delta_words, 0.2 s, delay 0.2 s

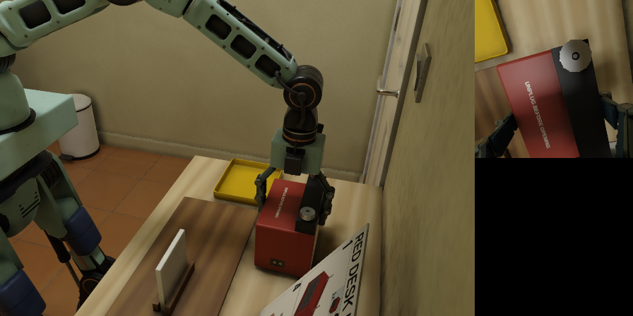R 117 562 687, 0 100 0, 95 0 -30, 115. Base. Camera 660, 0 53 85, 100 0 0

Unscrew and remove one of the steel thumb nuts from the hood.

R left 1 up 1 tipaway 0 open 18 B500500500
